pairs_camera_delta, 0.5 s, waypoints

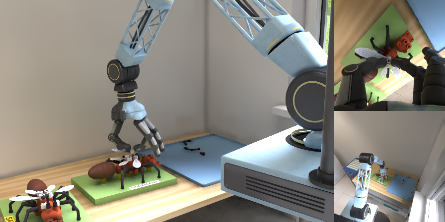R -117 134 1472, 10 97 21, 97 -5 -23, 8, tips 0 -18 158, 30 95 176, 0 13 160, -30 95 176. Camera 1361, -2 -97 -23

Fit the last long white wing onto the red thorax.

position x=+2 y=+8 z=+1 rotation rx=+0.0 ry=+2.8 rz=+1.4 grip=-8 thumb thumb_x=+0 thumb_y=+8 thumb_z=-4 index index_x=+0 index_y=+1 index_z=+0 middle middle_x=+0 middle_y=-11 middle_z=-7 ring ring_x=+0 ring_y=+0 ring_z=+0
